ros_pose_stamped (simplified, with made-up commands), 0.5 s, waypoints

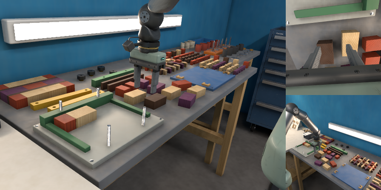R 535 64 69, 0 0 -100, 100 -2 0, 58. Base. Camera 100 683 351, 54 -75 -38, -79 -60 7
pose: {position: {x: 0.5355, y: 0.0640, z: 0.0690}, orientation: {x: -0.713, y: -0.701, z: 0.000, w: 0.002}}
gripper: {position: 0.0576}
base: {forward: 0.0000, left: 0.0000, turn_left: 0.000}

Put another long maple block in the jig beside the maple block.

pose: {position: {x: 0.5123, y: -0.0770, z: 0.0615}, orientation: {x: -0.716, y: -0.698, z: -0.001, w: -0.001}}
